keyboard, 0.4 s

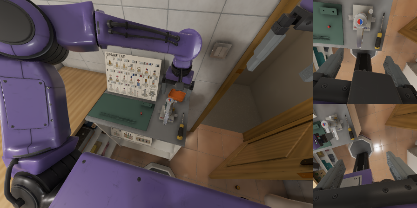R 267 138 194, 0 100 0, 94 0 -34, 94. L 86 359 312, 0 100 0, 93 0 -36, 94. Base. Head 14 54. Camera 654, 0 81 58, 100 0 0

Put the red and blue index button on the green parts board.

L> a2 f29 w34 q3 x48
